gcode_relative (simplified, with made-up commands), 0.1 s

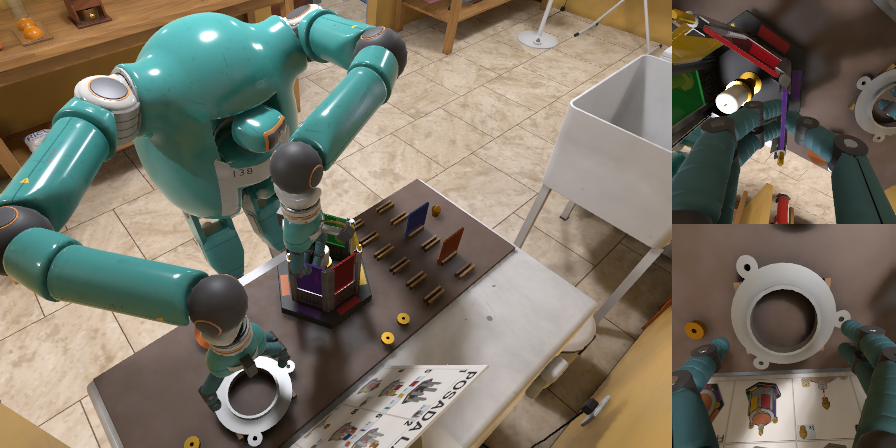R 536 -286 87, -1 1 -100, 0 100 1, 104, tips 0 -61 145, 12 60 147, -12 60 147. L 461 -99 161, -2 5 -100, 48 -87 -5, 0, tips 0 7 145, 12 -7 146, -12 -7 146. Base. Camera 847 -362 777, -51 44 -74, 65 76 0

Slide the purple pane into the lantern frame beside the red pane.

T1 G91 G1 X0.0 Y0.0 Z0.0 A0.0 B0.0 C0.0 S104.3
T2 G91 G1 X-0.1 Y-0.1 Z-0.5
